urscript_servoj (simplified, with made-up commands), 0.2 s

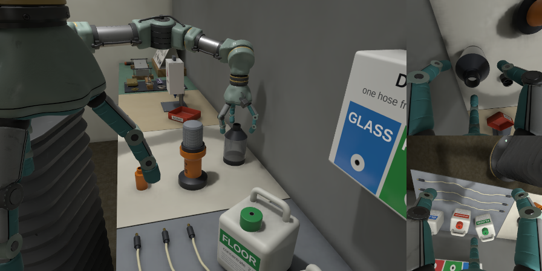R joints -24 133 31 111 -81 92 99, 405 -328 360, 0 0 -100, 0 100 0, 142, tips 0 -82 147, 71 41 147, -71 41 147. L joints 94 39 -107 65 -109 94 -144, 604 343 136, 0 0 -100, -77 -64 0, 95, tips 0 55 146, 48 -28 147, -48 -28 146. Torso joints 358. Base. Camera 546 -530 526, -5 90 -44, 100 7 2
right: servoj([-0.4148, 2.3197, 0.5398, 1.9302, -1.4091, 1.6099, 1.7348])
right: rq_move(0)
right: set_thumb([0.000, -0.082, 0.147])
right: set_index([0.071, 0.041, 0.147])
right: set_middle([-0.071, 0.041, 0.147])
left: servoj([1.6418, 0.6870, -1.8705, 1.1309, -1.9022, 1.6332, -2.5122])
left: rq_move(84)
left: set_thumb([0.000, 0.055, 0.146])
left: set_index([0.048, -0.028, 0.147])
left: set_middle([-0.048, -0.028, 0.146])
set_torso([0.358])
set_base([0.000, 0.000, 0.0000])

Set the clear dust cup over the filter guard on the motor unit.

left: servoj([1.6207, 0.6808, -1.8671, 1.1165, -1.9014, 1.6153, -2.5105])
left: rq_move(83)
left: set_thumb([0.000, 0.056, 0.146])
left: set_index([0.049, -0.028, 0.146])
left: set_middle([-0.049, -0.028, 0.146])
